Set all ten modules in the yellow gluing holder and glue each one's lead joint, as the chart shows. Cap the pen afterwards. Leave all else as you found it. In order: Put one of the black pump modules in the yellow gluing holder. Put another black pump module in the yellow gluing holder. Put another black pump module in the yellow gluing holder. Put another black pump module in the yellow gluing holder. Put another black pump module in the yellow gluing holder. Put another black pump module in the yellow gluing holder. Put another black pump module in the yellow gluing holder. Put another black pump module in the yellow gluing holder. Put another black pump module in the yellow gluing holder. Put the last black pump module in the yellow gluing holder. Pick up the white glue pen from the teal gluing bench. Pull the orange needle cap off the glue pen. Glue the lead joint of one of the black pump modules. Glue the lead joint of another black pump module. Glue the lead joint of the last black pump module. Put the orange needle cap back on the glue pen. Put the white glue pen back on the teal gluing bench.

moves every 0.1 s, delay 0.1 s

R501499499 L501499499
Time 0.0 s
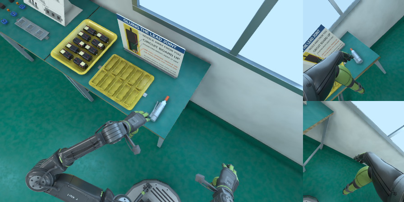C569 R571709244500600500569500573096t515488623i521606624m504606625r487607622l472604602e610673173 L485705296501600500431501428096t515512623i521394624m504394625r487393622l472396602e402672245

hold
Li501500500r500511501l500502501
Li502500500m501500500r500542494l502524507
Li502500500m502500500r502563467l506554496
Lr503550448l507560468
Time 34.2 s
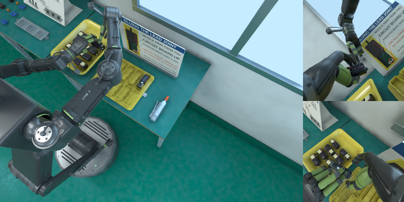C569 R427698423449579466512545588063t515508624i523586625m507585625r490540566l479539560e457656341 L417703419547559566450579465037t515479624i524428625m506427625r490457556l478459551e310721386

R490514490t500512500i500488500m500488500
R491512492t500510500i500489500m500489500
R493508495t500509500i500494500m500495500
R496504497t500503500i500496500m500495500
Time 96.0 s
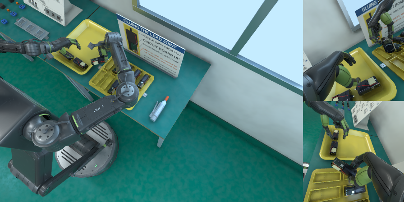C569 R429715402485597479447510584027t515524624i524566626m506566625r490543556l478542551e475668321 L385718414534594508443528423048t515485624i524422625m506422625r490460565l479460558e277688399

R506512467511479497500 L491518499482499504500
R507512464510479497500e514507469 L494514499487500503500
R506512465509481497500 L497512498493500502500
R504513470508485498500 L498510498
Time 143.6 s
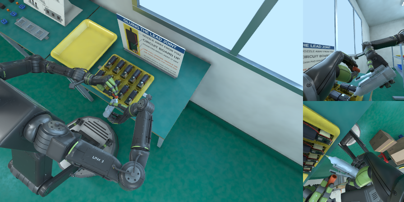C569 R447715324409513539490585448040t516519625i521574626m504574626r488573622l472571609e481670244 L451710343568545442434571478005t515464624i524440626m506447623r490457556l478458551e332716390

R499501500501500500500 L498504500t502494499i499507498m500499501r500501502
R499502500502501501500 L497507500t502493498
L496509497
R498499501501500500500t499517497r500499500l500499500 L496509494t502495499i499506498
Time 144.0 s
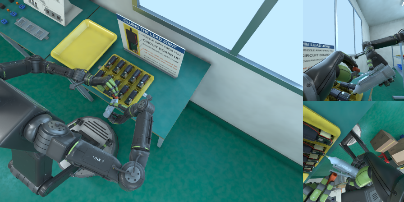C569 R447716324409511540488586450040t516519625i521573625m504574626r488574622l472571609e481670244 L451712342568545442434571478006t515464624i524441626m506446624r490458558l479459552e331716390

L497508494t502497499i499506498m500499500r500500501l500500501
R498498501 L498507494t502498500i499506498r500500502l500500502
L498506495t502499500i499506498r500501502
L498504496r500501502l500501502
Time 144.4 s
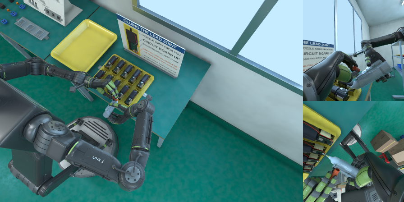C569 R447716324409511539489586450040t515519625i521574625m504575626r488574622l472571609e481670244 L450715340568545442434571478005t515462624i525439626m506445624r490458560l478459554e330718388

Li498507498
L499500499i498507498
L500496502
R500498501 L501491504
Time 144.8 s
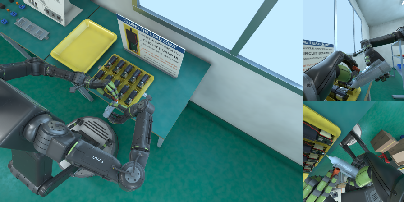C569 R447716324409511539489586450040t515519625i521574625m504575626r488575622l472571609e481670244 L450715340568545442434571478005t515462624i525439626m506445624r490459561l478460555e330719387

R500497500 L501487506
R501496499 L503486505
R507492494 L509486498
R516490489 L516486490
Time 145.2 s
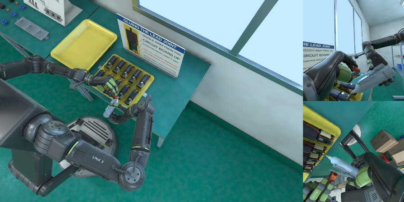C569 R448715324409511539489586450040t515519625i521574625m504575626r488574622l472571609e481670244 L452710342567545441433571478007t515465625i524441626m506445624r490459561l478460555e332716390

R522493484 L522491484i499504499
R524498483 L525497483r500500501l501500501
R519503486 L520503486
R512506490 L512506491
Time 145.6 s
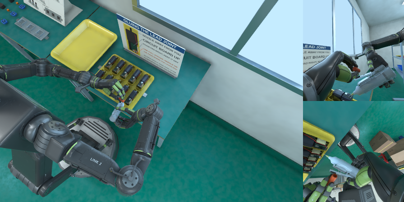C569 R458713317409511540489586450040t515519625i521574625m504575626r488574622l472571609e480665241 L462708336567545441433571478008t515465625i524441626m506445624r490459562l479460556e342717385

R505504495 L504504496t501497499
L500500498m500499500r500500501
R498499500 Ll500500501
Lt501495499
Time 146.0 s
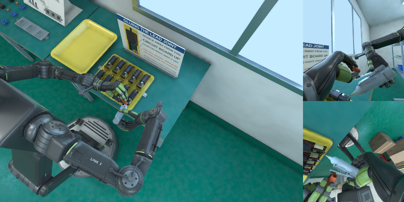C569 R460715316409511539489586450040t515519625i521574625m504575626r488574622l472571609e480665240 L464710334568545441433571478008t515466625i524441626m506445624r490459563l479460556e345718382

Lt501492498i499506498m500502500r500500499l500500499
L499499500t501491497m500503499r500500497l500500498
R499499500
L499499501t502494498r500500497l501499498
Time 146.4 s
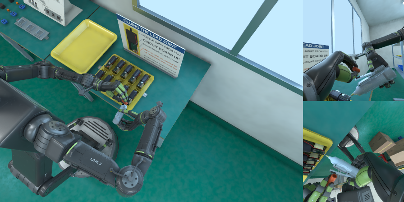C569 R460715316409511539489586450040t515519625i521574625m504575626r488574622l472571609e480665240 L464710334568545441433571478005t514464624i525441626m506446624r490459561l478460555e345718382

Lt503495499m500499500r499499498
Lt503494498i498507497m500500501l500499498
Lt503493498m500501500r500499498
Li498507498r500499498l500499498
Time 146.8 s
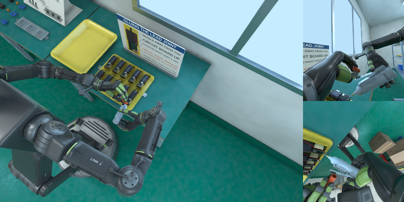C569 R460715316409511539489586450040t515519625i521574625m504575626r488574622l472571609e480665240 L464710334568545441433571478006t515464624i524441626m506446624r490458559l478459553e345718382

R499499500 L498501499t503491498
R500500500499500500500 L498504498t503490497i498509497m500501499r500499499
R500501500499499500500 L497507497t503491497i499508497r500499499l500500499
R499500500 L497508495t502493498i499508498
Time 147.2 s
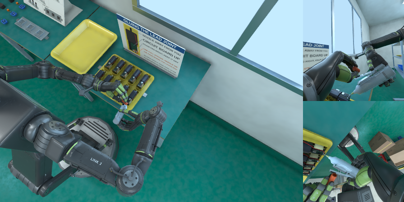C569 R460716316409511539489585449040t515519625i521574625m504575626r488574622l472571609e480665241 L464711334568545441433571478005t515463624i524440626m506447624r490457557l478458552e345718382

R497498501500500499500 L497509495t502494499i499507498m500499501
L497508494i498509497m500499500
L498507495t503496499i498508497m500499500l501500501
R498498501 L499505496t503498499m500499500r500501501
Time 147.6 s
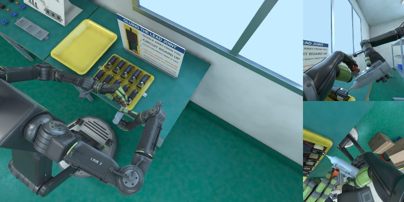C569 R460716316409512539490585449040t515519625i521574625m504575626r488574622l472571609e480666241 L463715332568545442434571478004t514462624i525439626m506447624r490457556l478459551e344720380

Lt503499500i498507498m500499501r500501502l501501502
Lr500501503l500501502
R499498501 L499498500t502497499i498510497m500501500
R500499500 L500493503i498509497r499500500
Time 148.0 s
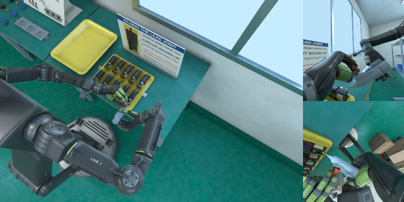C569 R460716316409512539490585449040t515519625i521574625m504575626r488575622l472570609e480666241 L463715332568545442434571478005t515461624i524438627m506446624r490458559l478460553e344721379

R500498500 L501488505t503499500m500499500r500500499
R500497500 L501486506i498508498
R504494506 L505486512t503496499i499509498m500499500
R511491517 L511486521t502494498m500501500l501499499
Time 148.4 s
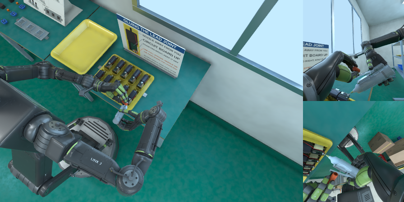C569 R461715316409512539490585449040t515519625i521574625m504575626r488574622l472570609e480665241 L464711334567545441433571478007t516465625i524440626m506445624r490458559l478460554e345719381

R517491529 L517490529i499507498m500501500
R522495537 L522494536t501495499i498505498m500500501
R524498540e509527544 L524497540t501496499m500499500r500500501l500501501
R523499539 L524499539t501497499i499504498r500501502l500501502
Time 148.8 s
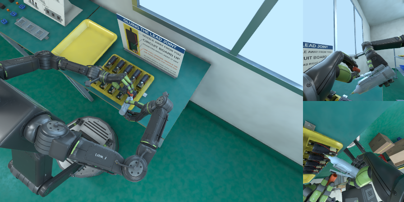C569 R469713329408512538490585449040t515519625i521574625m504575626r488574622l472570609e483675251 L473707347568545441434571478007t515465625i524441626m506446625r490458558l479459553e351707391

R519501532 L519502532t501497499i500504499m500499500r500501503l500501503
R513505523 L513504523t501495499
R507505514e501503520 L507504514t501491497i499506498m500502499
Re501499509 L502501505t501489497i498507498r500499498l500499498
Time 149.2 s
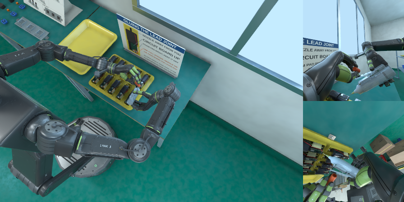C569 R477714342408512538490585449040t515519625i521574625m504575626r488574622l472570609e485682268 L481709360568544441434571478007t515465624i524441626m506445624r490459561l478460556e359693395

L499499500500499500500t502492498
Lm500501500r500500497
Lr499499497l500499498
R499499500 Lt503495499i499507498m500500501
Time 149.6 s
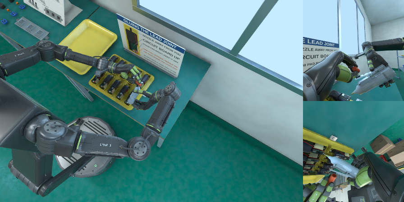C569 R477715342408512538490585449040t515519625i521574625m504575626r488574622l472570609e485682270 L481709361568544442434571477005t514464624i524440626m506447624r490458559l478459554e360692395

Lt502497499i499506498m500498501r499500500l501500500
R498500501500498501500 L498501501t502497499i499505498r500501502l501501502
R498501501500497501500e501499508 L498503501t502497499r500501503
R498501500e502496504 L498504499t501497499i499503499m500499500r500501503l500501503
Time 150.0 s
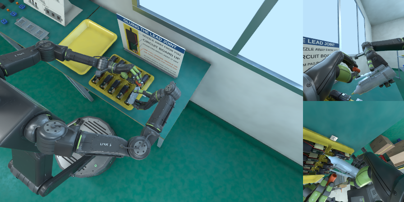C569 R477715343408511537490585449040t515519625i521574625m504575626r488574622l472570609e485682271 L481710361568544442434571477007t515465624i524441626m506445625r490458559l479459554e360692395

R499500500e502496502 L498504497t501494499i499504499m500501500
L497505495t502492498i499506498m500502499l501500500
R498498500500500500500 L497506494t502491498i499507498r500499498l501499498
L497508494t502494498
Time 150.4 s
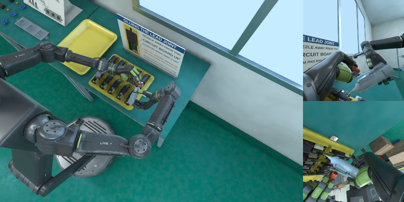C569 R477716343407511536490585449040t515519625i521574625m504575626r488575622l472570609e485681272 L481712360568544442434571477006t515463624i524440626m506446624r490459561l479460555e360694394

R497498501 L497508494t502496499i499507498r500499498l500500498
L498505495t502498500i499507498m500499501
L498503496t502500500i499506498r500500501l500501501
Lr500501502
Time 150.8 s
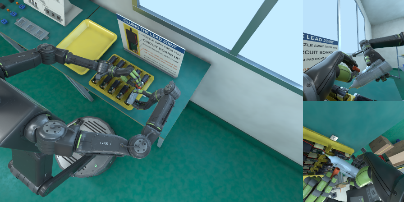C569 R477716343407511536490585449040t515519625i521574625m504575626r488575622l472570609e485681272 L480715359568544442434571477005t514462624i525439627m506446625r490458559l478459553e360696393

L499500498t502501500m500499500r500501502l501500502
L500495501i498506498r500501502l501500502
R500498500 L501490504r500500502
L501487505t502498500i498508498m500501500r500500501
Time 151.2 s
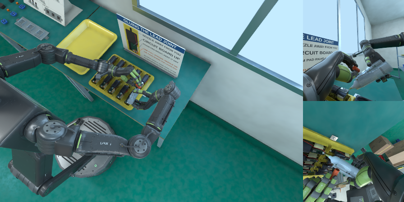C569 R477716343407511536490585448040t515519625i521574625m504575626r488575622l472570609e485681272 L480714359568544442434571477006t514463624i525439626m506445625r490459562l479460556e360696393

R498496500 L499486506t503494499i498510497m500502499r500499499l500500499
R491492505 L492485509t503492498m500503499r500500497l500500498
R483489510 L483486513t503492498i499507498m500501499
R476492515 L476491515t503494498i499506498r500499497l500499498
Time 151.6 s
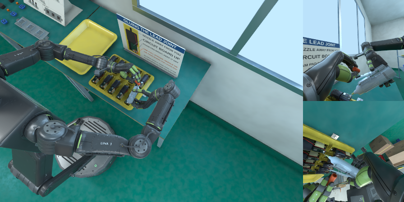C569 R475714344407511536490585449040t515519625i521574625m504575626r488575622l472570609e486681272 L479708363568545442434571477006t515464625i524441626m506447624r490459560l478460555e359692396

R473497516 L473497516t503496499i499505499m500499501r500499499
R478503513 L478503513t502497499m500498501r500500501l501500500
R486506508 L486506508i499504499l501501502
R494505503 L493504503t501498499r500501503
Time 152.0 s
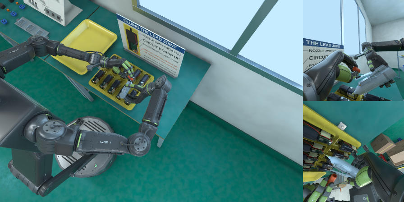C569 R465714350407511536490585449040t515519625i521574625m504575626r488575622l472570609e485682274 L470708369568545442434571477007t515465625i524441626m506446625r490459560l479460554e349691402

R497501500i500489498m500493498r500497499l500499500 Lm500499500l500500502
L498499499r500500502l500500502
R498498500 Lt501494499m500501500
Lt501490498i499506498m500503499r500500499l500500499
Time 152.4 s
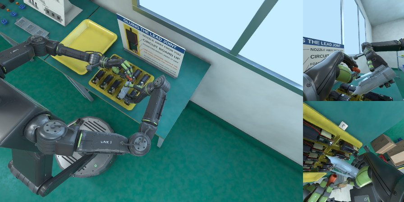C569 R465715351407511536490585449040t515519625i521574625m504574626r487574622l473570609e485683274 L469709369568545442434571477008t515466624i524441626m506444625r490459562l479460556e348691403

Lt502488497i498507498m500504499r500500497l500499498
Lt502491497i498508497m500502499
R498498500 Lt502494499i499507498r500500497l501499498
Lt502496499i499507498m500499501r500499498
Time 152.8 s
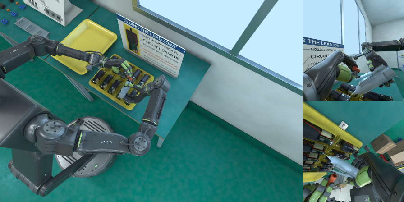C569 R465715351407511536490585449040t515519625i521574625m504574626r487574622l473570609e485683274 L469709369568545442434571477005t514463624i524440626m506448624r490459560l478459555e348691403

Lt502496499i499506498m500498501r500499500
Lt502497499i499505498r500500502l500501501
Ll500501502
R499500500 L499501499t502497499i499504499m500499500r500501503l500501503
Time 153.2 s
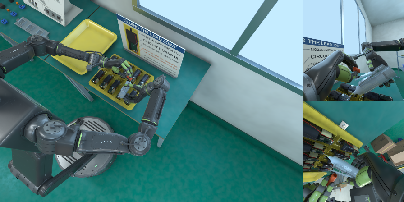C569 R465715351407511536490585449040t515519625i521574625m504574626r487574622l473570609e485683274 L469709369568545442434571477007t514465625i525441626m506446625r490459560l479460554e348691403

R498502500 L498505499500501500500i499503499
R497502500500499499500 L497508498r500500502
L497508496r500500502l500500501
R498498501 L497509494t501495499i499505499m500501500r500500501
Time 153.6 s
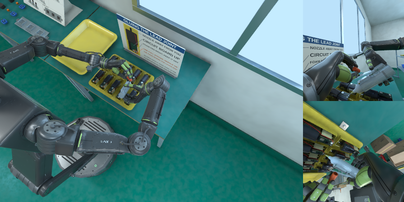C569 R464716351407511535491585449040t515519625i521574625m504574626r487574622l473570609e485684274 L468712369568544441434571478007t515465624i524441626m506445625r490459563l479460557e348692402

R498498501 L497509493t501494498i498507498m500502499r500500499l500500499
R498498501 L497506494t502494498i498509497r500500497l500500498
L498504496t502497500i498508498
R498498501 L499503497t503498500r500499498l501499498
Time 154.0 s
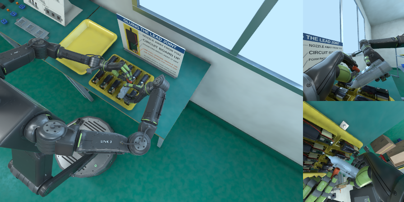C569 R464716351407512535491585448040t515519625i521574625m504574626r487574622l472570609e485684275 L468715367568544441434571478004t514462623i525439627m506446624r490459561l478460556e348695401

L499502498t503497499i498508497r499499498
L499498500t503498499i498508497m500500501
R499498500 L500493503t503499500m500499501
L501488505r500500501l500501501
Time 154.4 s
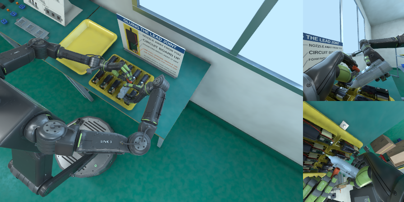C569 R464716351407512535491585448040t515519625i521574625m504574626r487574622l472570609e485684275 L468714367568544441434571478004t514461623i524439627m506446625r490459559l479459554e348695401

R500497500 L501486506t503497500i499509498m500500499l500501500
R495494503m500494498r501499500 L496485508t503497500i499508498
R486490507 L487486510
R478491512 L478488513t502496499i499505498m500500501l501500501
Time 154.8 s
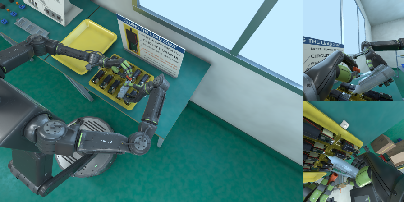C569 R463714352407512535491585448040t515519625i521574625m504574626r488574622l473570609e485683275 L467709370567545441433571478007t515465625i524441626m506446624r490459560l478460554e347691403

R473495516 L472494516t501496499m500499501r500500501
R474500516 L474500515t501497499i499504499r500500502l500500502
R481505511 L482505511
R490506505 L490505506500500500500t501497499r500501502l500500502
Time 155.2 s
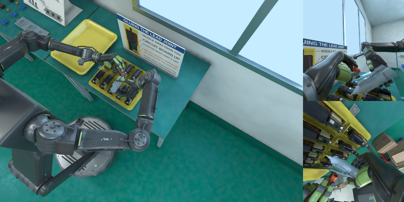C569 R453713358407512535491585448040t515519625i521574625m504574626r488574622l473570609e484685278 L457708377568545442434571478008t515466625i524441626m506445625r490459562l478460556e338688408

R496503502 L495503501
Li499503499
Lr500500501
hold
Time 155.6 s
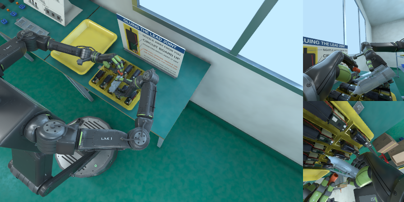C569 R451715359407511535491585448040t515519625i521574625m504574626r488574622l473570609e484686280 L456709378568545442434571478008t515466625i524441626m506445625r490460563l478460557e336688408

Lt500497499l501501501
L499499500m500499500
R499500499 L499502499
R498501498500500501500 L498506498
